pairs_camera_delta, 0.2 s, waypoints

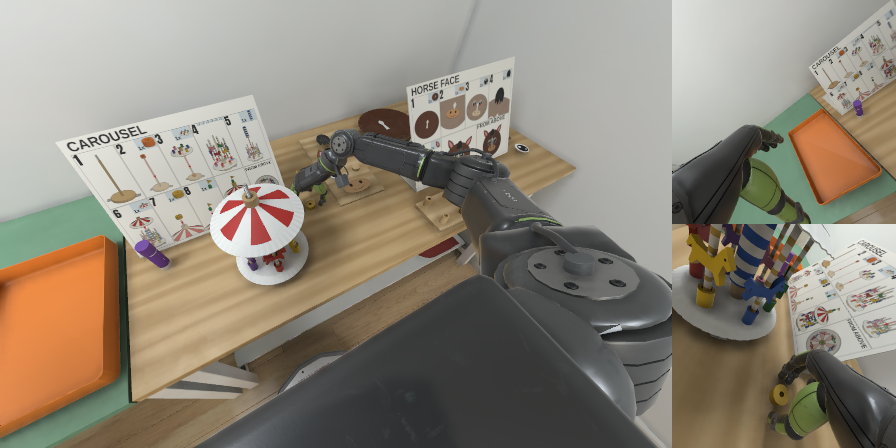R -77 -62 737, 0 58 81, -100 6 -4, 45, tips 15 17 124, 23 77 125, 7 78 125, -10 40 66, -21 39 60. L -571 133 131, 0 59 81, 48 71 -52, 96, tips 15 12 123, 21 -106 124, 4 -106 125, -13 -107 122, -28 -104 102. Base. Head -29 54. Camera 581, 0 -58 -81

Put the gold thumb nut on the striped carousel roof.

R: position x=+0 y=+0 z=+0 rotation rx=+0.1 ry=+0.0 rz=+0.0 grip=+1 thumb thumb_x=+0 thumb_y=+1 thumb_z=+0 middle middle_x=+0 middle_y=+0 middle_z=+0 ring ring_x=+0 ring_y=+0 ring_z=+0 little little_x=+0 little_y=+0 little_z=+0 | L: position x=+0 y=+0 z=+0 | base forward=+0 left=+0 turn_left=+0.0 | head pan=+0.1 tilt=+0.0
